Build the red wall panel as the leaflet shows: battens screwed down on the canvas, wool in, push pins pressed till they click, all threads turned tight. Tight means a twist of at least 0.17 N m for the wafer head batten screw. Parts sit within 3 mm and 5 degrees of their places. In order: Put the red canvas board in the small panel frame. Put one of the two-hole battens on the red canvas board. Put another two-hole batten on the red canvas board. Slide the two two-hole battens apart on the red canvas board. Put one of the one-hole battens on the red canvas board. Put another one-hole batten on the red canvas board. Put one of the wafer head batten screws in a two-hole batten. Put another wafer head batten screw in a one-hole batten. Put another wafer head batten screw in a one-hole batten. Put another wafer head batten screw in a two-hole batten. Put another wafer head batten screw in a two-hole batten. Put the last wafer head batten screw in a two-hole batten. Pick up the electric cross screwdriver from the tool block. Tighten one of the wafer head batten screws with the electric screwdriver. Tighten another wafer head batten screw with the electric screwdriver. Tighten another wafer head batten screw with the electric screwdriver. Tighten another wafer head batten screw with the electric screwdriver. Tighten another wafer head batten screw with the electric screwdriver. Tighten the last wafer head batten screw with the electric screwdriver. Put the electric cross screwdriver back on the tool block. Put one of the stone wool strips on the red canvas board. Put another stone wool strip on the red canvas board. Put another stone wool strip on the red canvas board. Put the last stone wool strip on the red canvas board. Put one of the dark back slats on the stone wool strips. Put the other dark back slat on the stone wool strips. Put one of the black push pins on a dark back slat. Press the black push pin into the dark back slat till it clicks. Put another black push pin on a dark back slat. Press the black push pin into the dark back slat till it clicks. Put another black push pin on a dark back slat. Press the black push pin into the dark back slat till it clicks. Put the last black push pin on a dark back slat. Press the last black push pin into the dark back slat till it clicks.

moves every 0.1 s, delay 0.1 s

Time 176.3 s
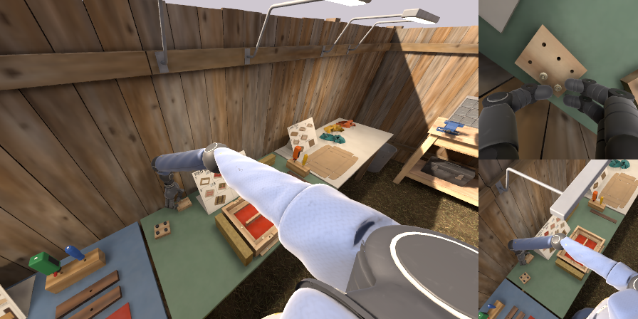C537 R394725419500600500476500403013t500482659i515517660m485518660e481592371

Rt500504500i500496500m500495500
Rt500500499i500499499m500499499
Rm500499499
Rt500500499i500499499
Rt500501500i500499500
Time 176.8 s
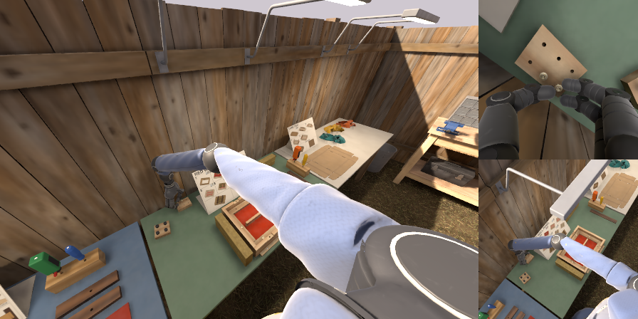C537 R394725419500600500476500403008t500484658i515515659m485514659e481592371

hold
hold
R500493498
R500487498i500499500
R500480499
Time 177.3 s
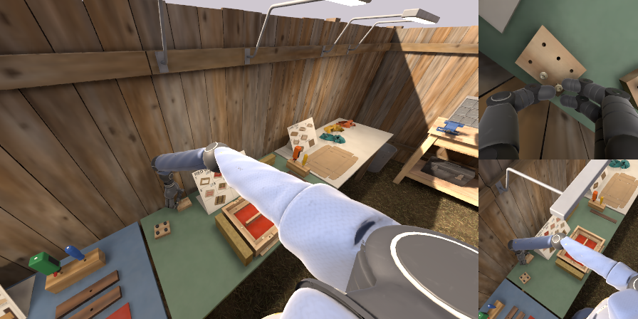C537 R394723419500600500476500403007t500484658i515515660m485514659e482591372

R502477497
R508475491500501499500
R517474483499503499500m500499500
R528474475499505500500
R536475468499506500500e550485524
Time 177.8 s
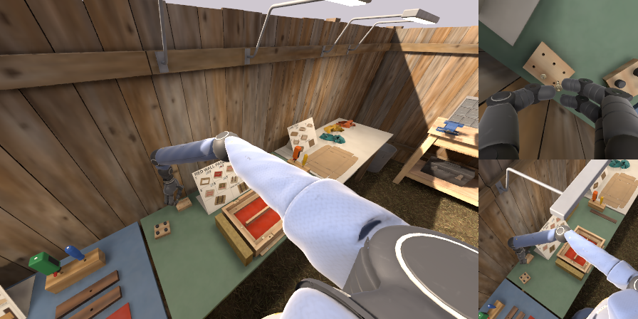C537 R401711413500600501472501404007t500484658i515514660m485514659e497582382

R543474464499507500500
R548473462499508499500
R554477465499509499500
R558481470498509499500
R564489478498509499500e563496510
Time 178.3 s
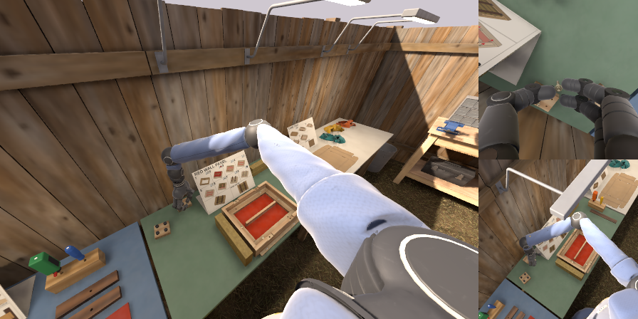C537 R430698395499600501457501410007t500484658i515514660m485513659e529576392

R567495487498509499500i500498499e563499506
R568500493498509499500e565500503
R568503497499508499500e564500500
R569505498499508499500i500499500
R568504499499509500500
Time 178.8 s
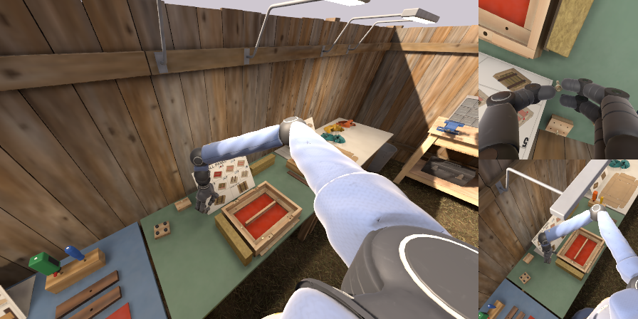C537 R462699393500600501445501417007t500484658i515514660m485513659e563575394

R569505499499509500500
R568505499499508499500e563499487
R569505500499508499500e562497484
R567504500500508499500e562496481
R568504499500508499500e563498477
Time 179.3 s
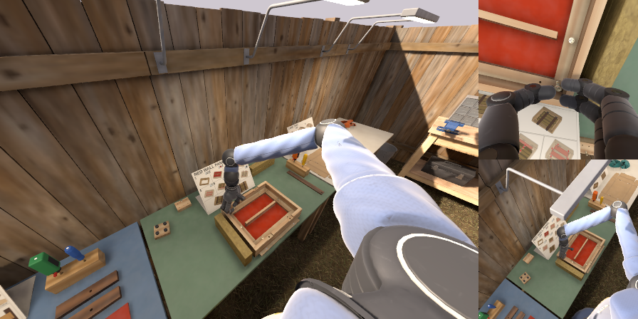C537 R499702394500600500432500426007t500484658i515514660m485513659e598574386

R568504499500508500500e561495474
R569504500500508500500
R568504499500508499500
R568504499499509499500
R569504499499509500500
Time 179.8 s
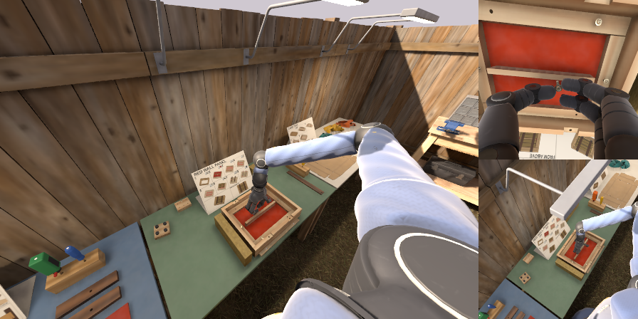C537 R534705395500600500422500437007t500484658i515514660m485513659e628572371

R568504499500508500500
R565504499501508499500e545490464
R559503499501507499500e538490467
R551502500500506500500e532492470
R539503499500505500500e522497477
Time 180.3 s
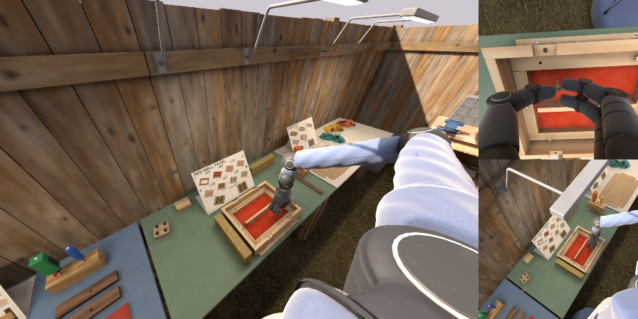C537 R566707395500600500414500448007t500484658i515514660m485513659e650567353

R527505499e514498485
R515506499500502499500
R505506499
R500504499
R500501498501500500500
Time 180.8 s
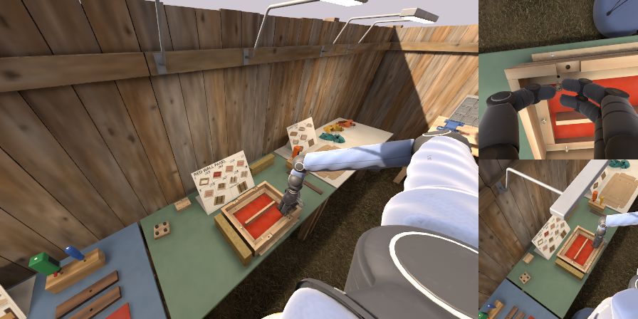C537 R574711396500600499413500451007t500484658i515514660m485513659e654568349

hold
R500498498
hold
Ri500498499
hold
hold
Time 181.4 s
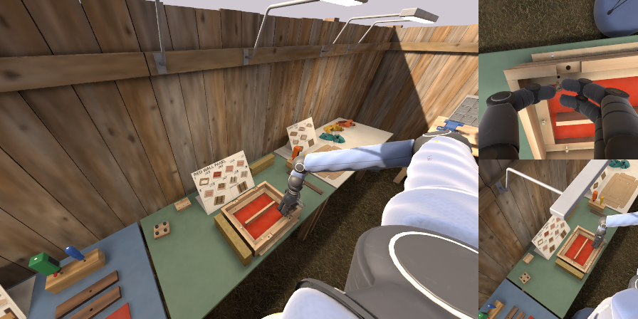C537 R574711395500600500413500451007t500484658i515514660m485513659e654568349

Ri500499499
R499498499
hold
hold
hold
hold
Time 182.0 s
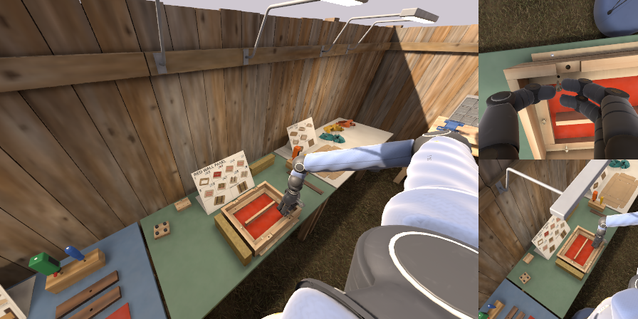C537 R574711396500600500413500451007t500484658i515514660m485513659e654568349

R499498498
hold
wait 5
R499501498500500498500
R499504498500501496500
R498506498500501495500
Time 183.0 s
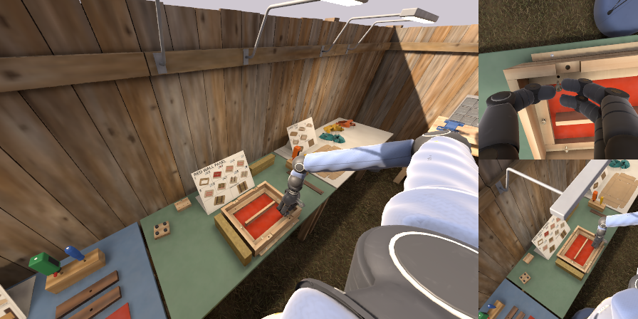C537 R574712395503600500412503452007t500484658i515514660m485513659e652568351

R499506498500501495500
R499506497
R500505498500501498500
R500504498
R499503499500500499500
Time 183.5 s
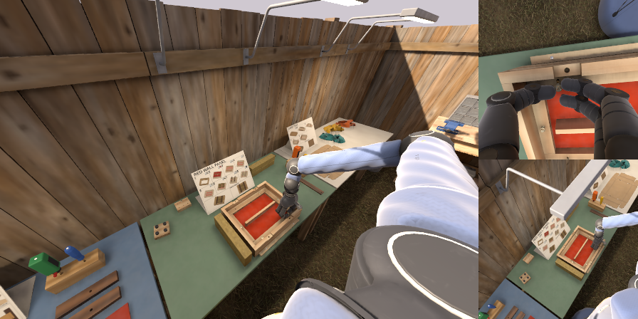C537 R574715395508600500412507453007t500484658i515514660m485513659e648571354

hold
hold
hold
R499500499
R499502499
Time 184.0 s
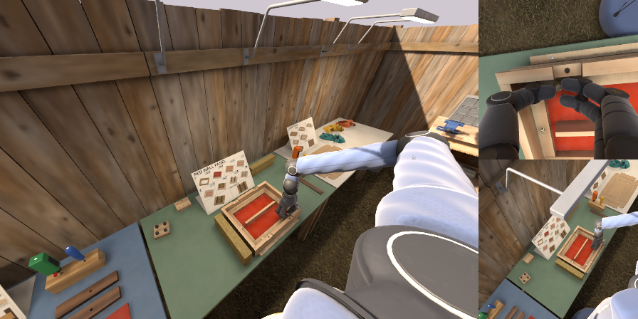C537 R574717395509600500412507453007t500484658i515514660m485513659e648571355

R500503499
R500504499
R500505499
R500505499
R500504499
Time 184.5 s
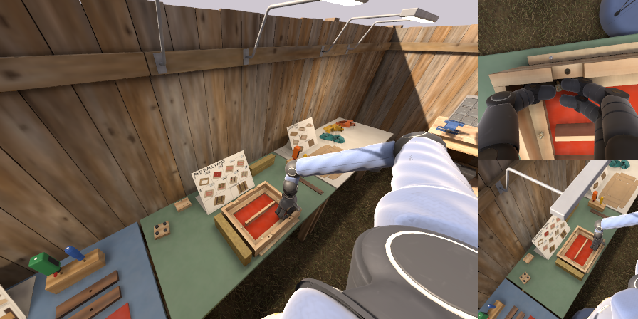C537 R574720395509600499412507453007t500484658i515514660m485513659e647572356

R500503499
R500501499
hold
hold
Ri500499500
hold
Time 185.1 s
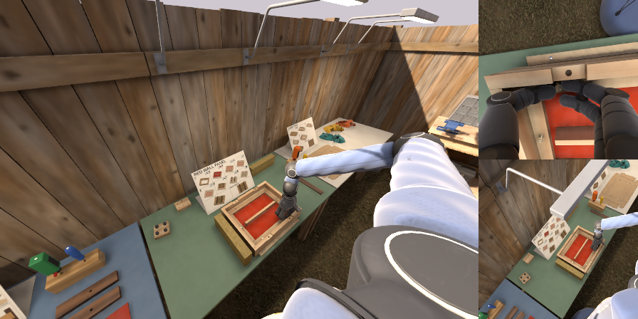C537 R574721395509600500412507453007t500484658i515514660m485513659e646573356

Rt500499500i500501500m500501500
Rt500497500i500502500m500503500
Rt500496500i500504500m500504500
Rt500495500i500505500m500505500
Rt500497500
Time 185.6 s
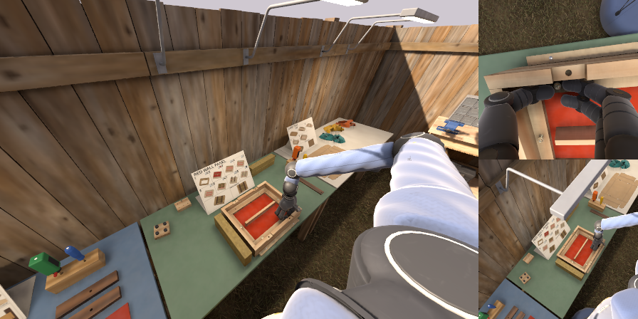C537 R574721395509600500412507453016t500480658i515518660m485518659e646573356

Rm500503500
hold
hold
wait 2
R499492499
R497483500
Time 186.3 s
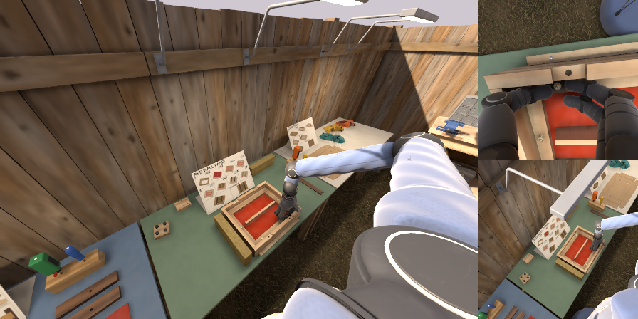C537 R574720395509600500412507453018t500479658i515520660m485520659e647572356

R494473501500499500500
R487468501499496500500e500490502
R467475500499488500500e485496515
R446485499499481500500e468502529
R434493497498477500500
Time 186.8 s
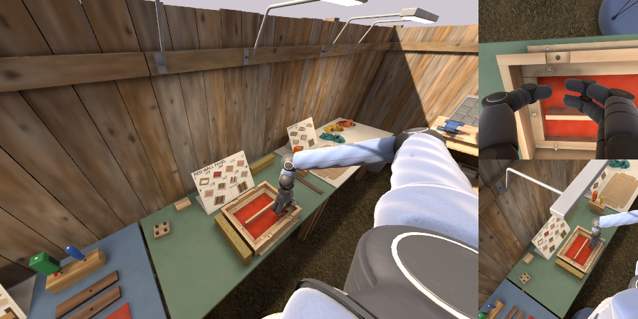C537 R561708396508600500420506440018t500479658i515520660m485520659e641570361

R431493497498475500500
R431492497499474501500
R432491496499475501500e450504532
R433491496499475501500e447501531
R431491496499475501500
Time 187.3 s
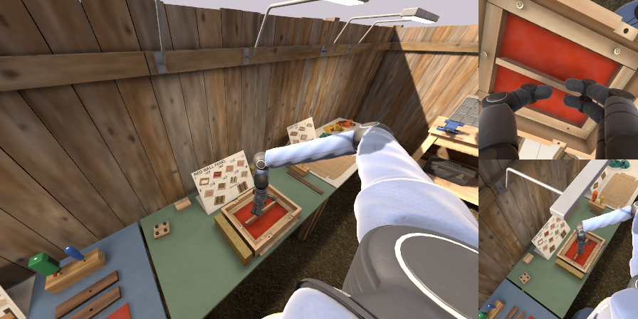C537 R522705394506600501460504408018t500479658i515520660m485520659e616572378

R432492496499475501500
R432492497499475501500
R434492497499475501500e442502520
R433492496499475501500e439497519
R432491496499475501500e438497516
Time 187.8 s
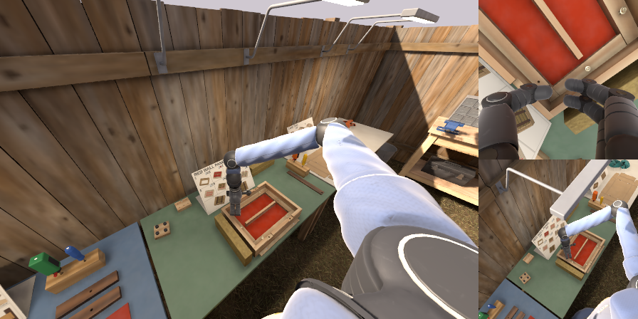C537 R491702393505600501501501400018t500479658i515520660m485520659e585573390

R432491497499475501500
R433491497499476501500
R433492496499476501500
R432492497499475501500
R432494499499474501500e437494501
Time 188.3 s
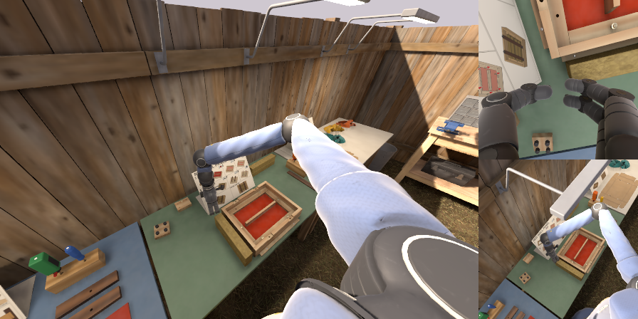C537 R455698391503600500545498411018t500479658i515520660m485520659e552572395

R434498505500474501500
R434502511500473502500
R439510519500473502500
R443516527500473502500
R449521532500475501500
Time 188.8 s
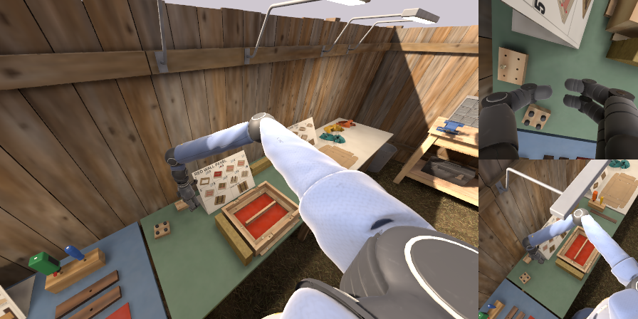C537 R422702399502600499582498443018t500479658i515520660m485520659e519571391

R456522533501477501500
R463521530502480502500
R472517525502484502500
R479512520501488502500
R485508514501492501500
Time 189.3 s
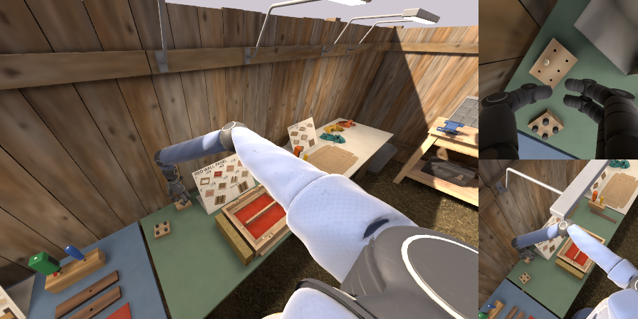C537 R404712414501600499597499474018t500479658i515520660m485520659e495577382

R491506509502495501500
R495504504502497501500
R499501502
hold
R500499498500500500500
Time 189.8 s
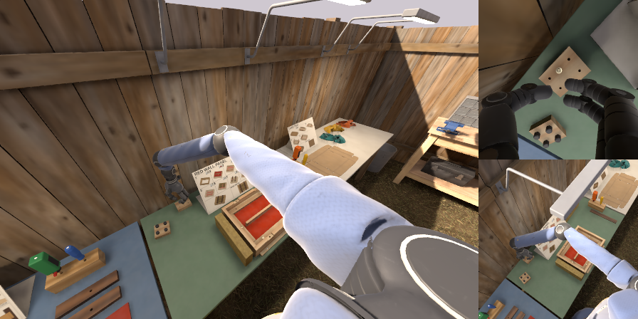C537 R401714417500600500598500479018t500479658i515520660m485520659e491578380

hold
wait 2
R500498499
hold
R501498499
hold
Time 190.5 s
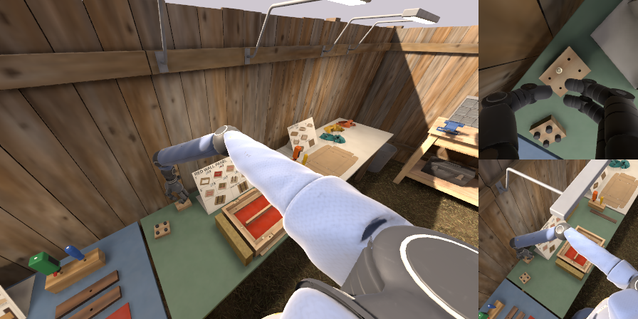C537 R401714417500600500598500479018t500479658i515520660m485520659e491578380

hold
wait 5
R501501504
R502505509
R502511510
R502514508
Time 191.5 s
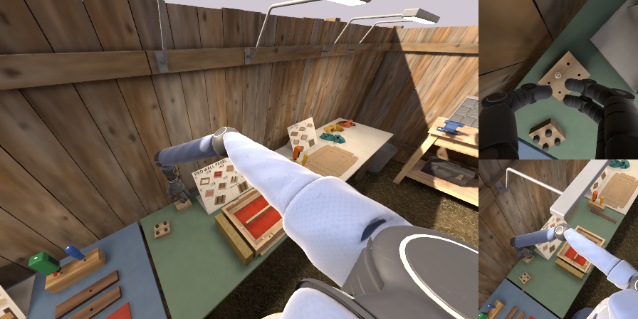C537 R401717420500600500598500479018t500479658i515520660m485520659e490580379

R501514504
R501512500
R501509498
R500506499
R500505499
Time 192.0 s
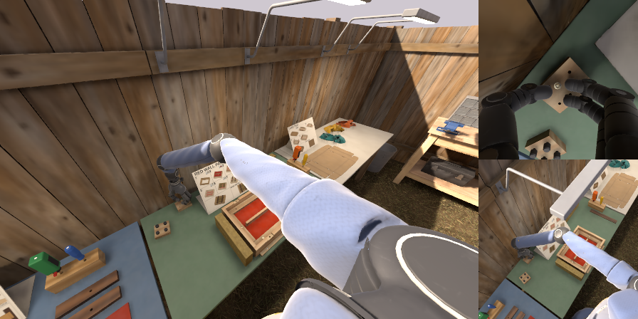C537 R402723422500600500598500479018t500479658i515520660m485520659e488585377

R500504498
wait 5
R500499498
hold
hold
hold
Rt500506500i500495500m500496500
hold
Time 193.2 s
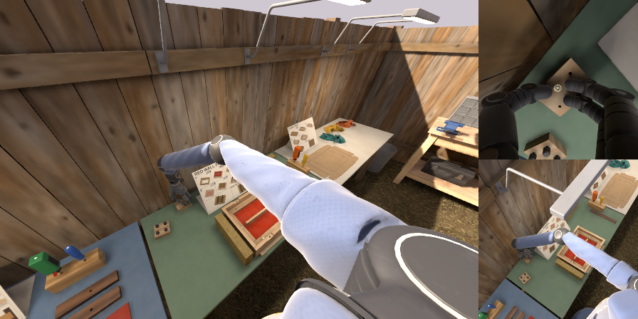C537 R402725422500600500598500479018t500479658i515519660m485520659e487586376

Ri500495500m500496500
Rt500503500i500496500m500496500
Rt500499500i500499500m500500501
Rm500501500
Rt500501499i500499499m500499500
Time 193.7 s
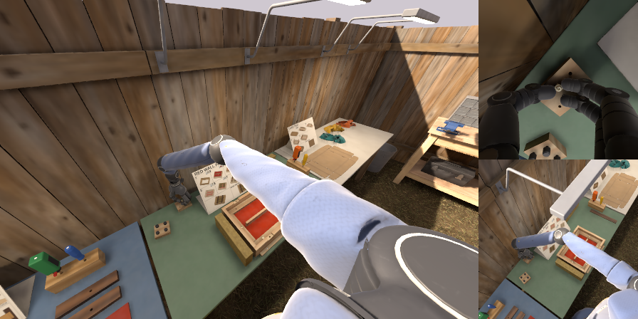C537 R402725422500600500598500479009t500484658i515514660m485515660e487586376

Rm500499500
Rt500501500
hold
hold
R500493498
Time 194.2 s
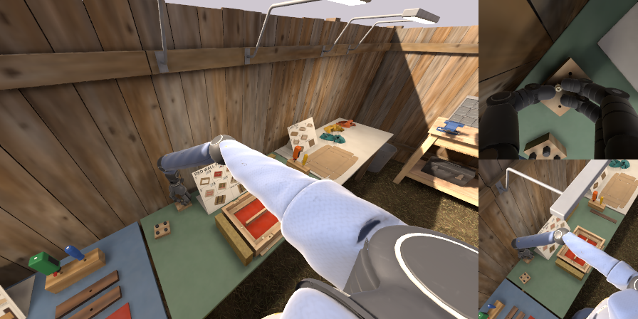C537 R402725422500600500598500479008t500484658i515514660m485515660e488586376

R500487498
R500480499i500499500
R501477498500499500500
R507477491500498500500
R517480482500496500500e521481514
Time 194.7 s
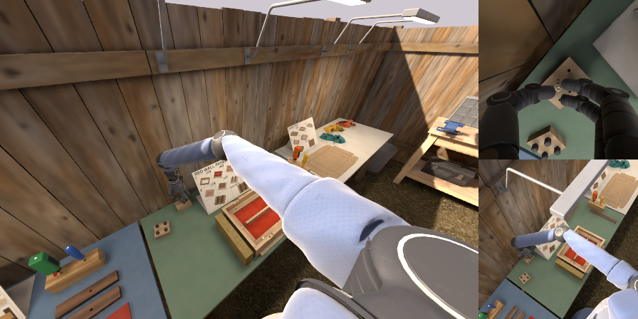C537 R402717421500600500598500480008t500484658i515514660m485515660e492579380

R530483472500493500500
R540484462499490499500
R545486455499489499500
R546486453499488500500
R549486456499488500500
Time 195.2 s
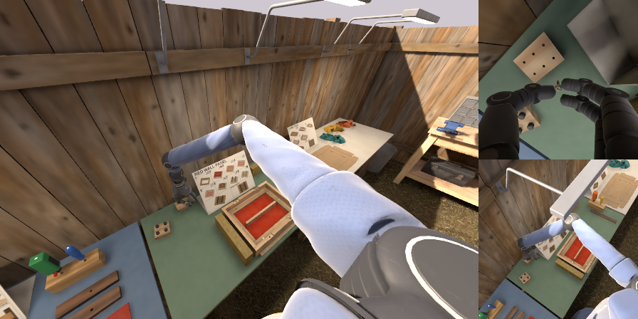C537 R423708401499600501600501498008t500484658i515514660m485514660e517568391

R552487461499488499500
R558488471499487499500
R562490482498486499500e552485507
R565492497498486499500e554485505
R565494509499487499500e556487502
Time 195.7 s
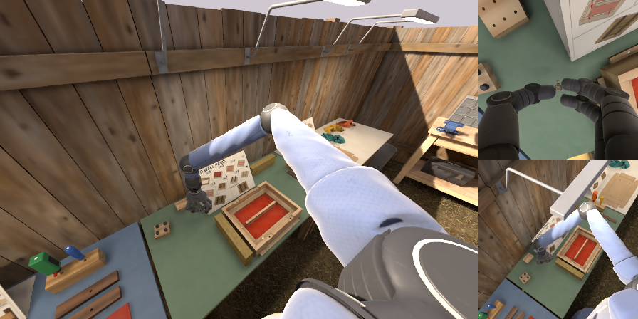C537 R450703389499600501598501519008t500484658i515514660m485514660e545558396

R565496517499488499500e558489500
R563497521499488499500e556491497
R561498522499488499500e553491495
R557497521500489499500e551494493
R548503517500491499500
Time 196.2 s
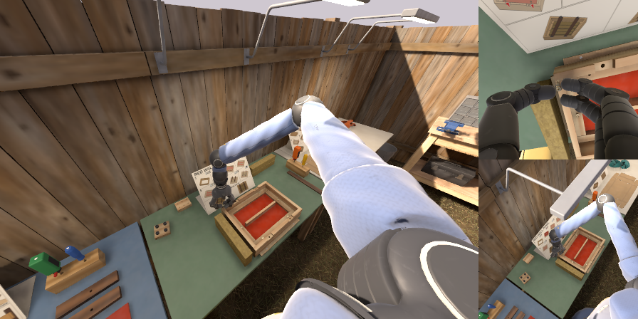C537 R483703399500600500591500541008t500484658i515514660m485514660e574554393

R537511512500494499500
R522514508500496500500e521521495
R509517503
R503514500
R499508499
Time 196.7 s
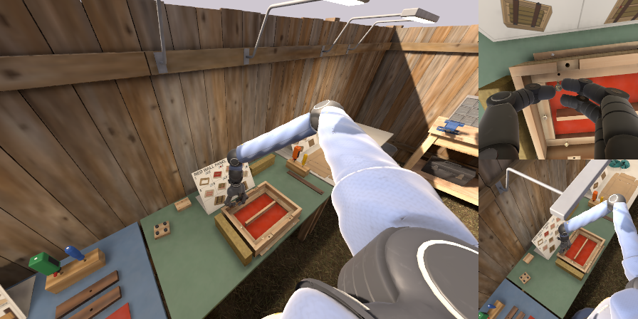C537 R496710405500600500587501549008t500484658i515514660m485514660e583560391

R499503498
hold
hold
hold
hold
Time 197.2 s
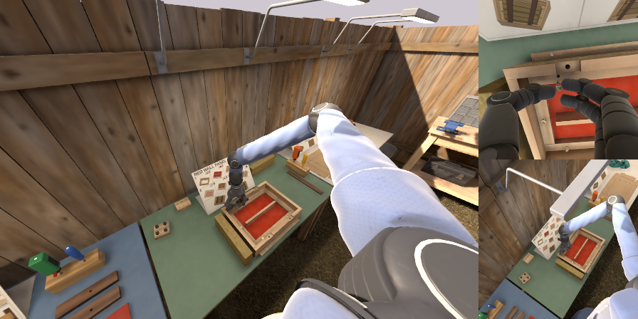C537 R496711405500600500588500548008t500484658i515514660m485514660e583560392

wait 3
R499498499
hold
hold
Rt500501499
hold
hold
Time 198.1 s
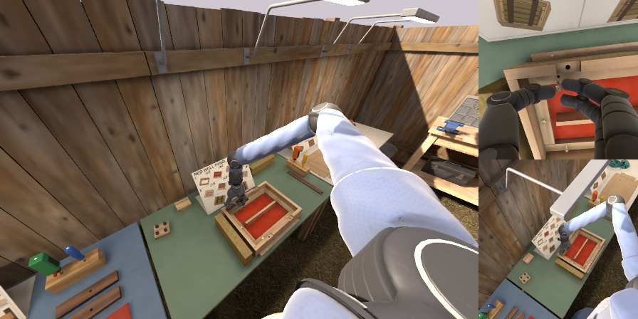C537 R496711405500600500588500548007t500485658i515514660m485514660e583560392

hold
hold
R500503499500501502500
R500507500501501504500
R502509500501501505500
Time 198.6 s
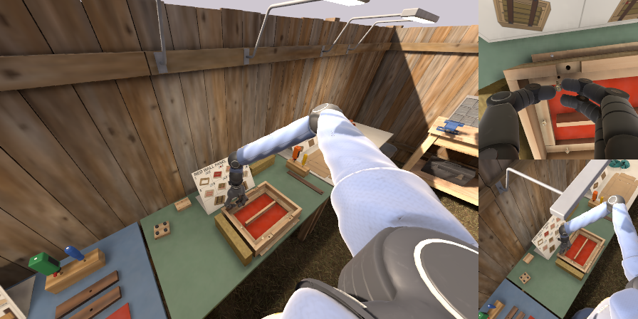C537 R496713405496600500588503548007t500485658i515514660m485514660e585562391

R502508500501501504500
R501507500500501502500
R498505499
hold
R500500499
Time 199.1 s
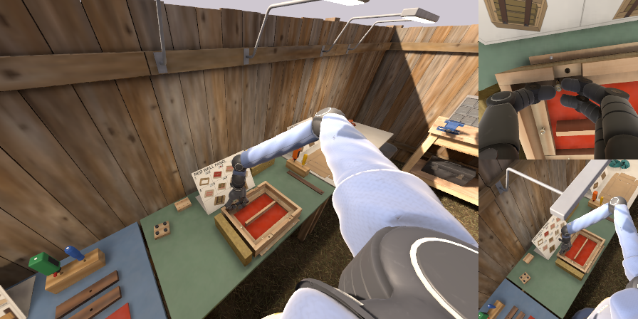C537 R496716406494600500588506547007t500485658i515514660m485514660e587565390

hold
hold
hold
hold
R499500498
R499501497
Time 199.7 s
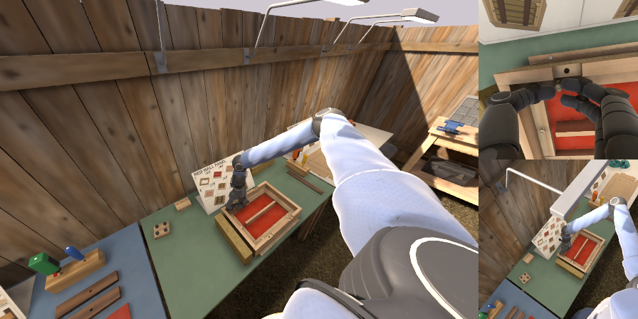C537 R496716406494600500588506547007t500485658i515514660m485514660e587565390

R500503497
R500504498
R500505499
R499504499
R499504498
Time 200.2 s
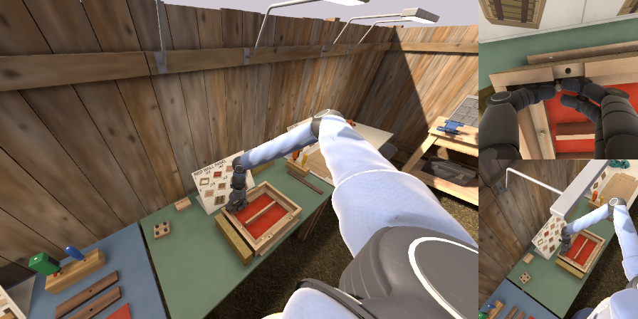C537 R496719405494600500588505547007t500485658i515514660m485514660e587567390

R499503498
hold
hold
R500499499
hold
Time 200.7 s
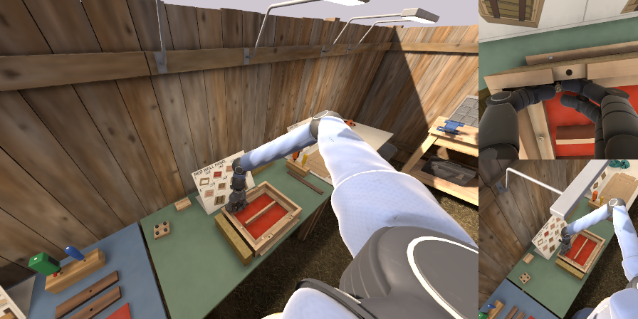C537 R496721405494600500588506547007t500485658i515514660m485514660e586567390

hold
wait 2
Ri500499500
Rt500498500i500502500m500502500
Rt500497500i500503500m500503500
Rt500495500i500505500m500505500
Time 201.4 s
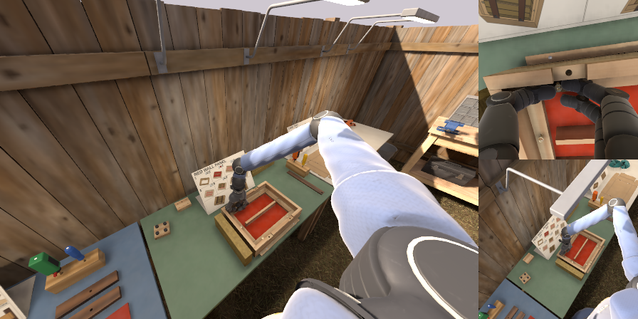C537 R496721405494600500588506547009t500484658i515515660m485515660e586568390

Ri500505500
hold
hold
R500495498t500499501
R500489497
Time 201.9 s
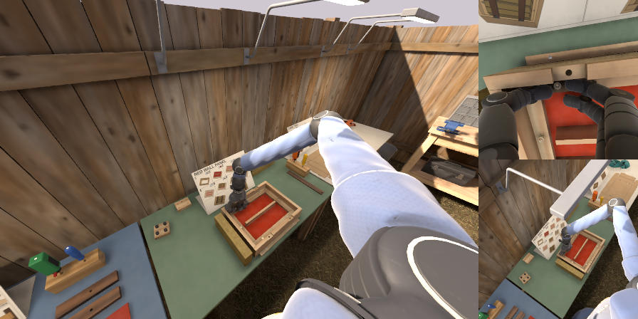C537 R496720405494600500588506547018t500479658i515520660m485520660e587567390

R501480497
R501471496
R501463497500500499500e507479499
R500456497500500498500e503474500
R499455498499500496500
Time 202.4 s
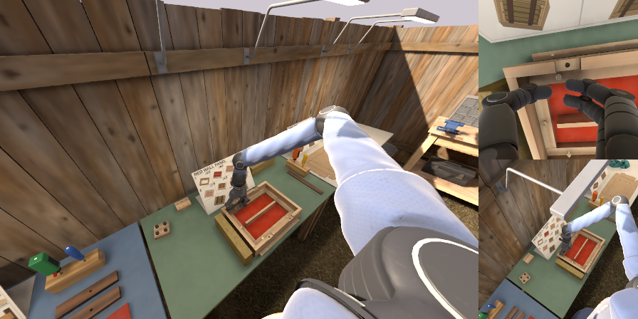C537 R497708404494600501588505547019t500479659i515520660m485520660e591558390

R499459499499500496500
R498466499499500496500
R499475499
R499483499500500498500
R500489499
